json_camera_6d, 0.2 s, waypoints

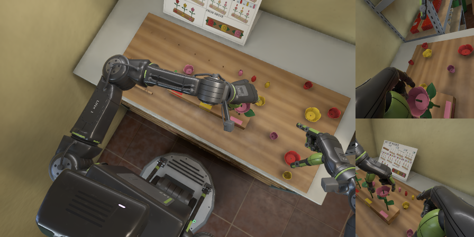R 345 77 700, -38 2 92, 20 -97 10, 71, tips 15 -12 123, 16 105 124, 6 44 74, -10 40 66, -22 39 60. L 219 -47 826, 13 22 97, -96 28 7, 45, tips 15 -6 124, 15 -87 126, 7 -44 74, -10 -40 66, -21 -40 59. Base. Camera 1017, -14 -21 -97
{"right": {"position": [0.345, 0.077, 0.700], "rotation": [-0.902, -0.225, -0.368, 0.201, -0.974, 0.103], "gripper": 0.071, "thumb": [0.015, -0.012, 0.123], "index": [0.016, 0.105, 0.124], "middle": [0.006, 0.044, 0.074], "ring": [-0.010, 0.040, 0.066], "little": [-0.022, 0.039, 0.060]}, "left": {"position": [0.219, -0.047, 0.826], "rotation": [0.258, 0.935, -0.245, -0.957, 0.282, 0.067], "gripper": 0.045, "thumb": [0.015, -0.006, 0.124], "index": [0.015, -0.087, 0.126], "middle": [0.007, -0.044, 0.074], "ring": [-0.010, -0.040, 0.066], "little": [-0.021, -0.040, 0.059]}, "base": [0.000, 0.000, 0.000]}

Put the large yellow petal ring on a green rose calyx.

{"right": {"position": [0.361, 0.067, 0.717], "rotation": [-0.915, -0.225, -0.334, 0.199, -0.974, 0.111], "gripper": 0.055, "thumb": [0.015, -0.001, 0.124], "index": [0.016, 0.094, 0.125], "middle": [0.006, 0.044, 0.074], "ring": [-0.010, 0.040, 0.066], "little": [-0.021, 0.039, 0.059]}, "left": {"position": [0.209, -0.054, 0.812], "rotation": [0.269, 0.929, -0.253, -0.952, 0.296, 0.074], "gripper": 0.045, "thumb": [0.015, -0.006, 0.124], "index": [0.015, -0.087, 0.126], "middle": [0.007, -0.044, 0.073], "ring": [-0.010, -0.040, 0.066], "little": [-0.021, -0.040, 0.060]}, "base": [0.000, 0.000, 0.000]}
